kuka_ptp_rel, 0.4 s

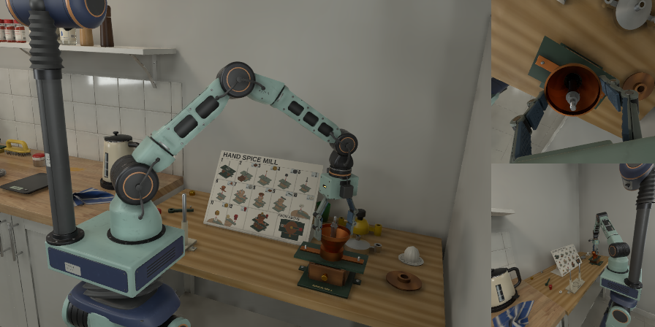R joints 40 43 -16 83 13 57 -105, 394 -444 152, 0 0 -100, 72 -69 0, 99. Torso joints 439. Base. Camera -745 -656 706, 87 39 -29, 42 -91 3

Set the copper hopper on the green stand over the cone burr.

PTP_REL {A1 0.05, A2 0.14, A3 0.03, A4 -0.06, A5 0.02, A6 -0.04, A7 -0.02}
GRIP(113.9)
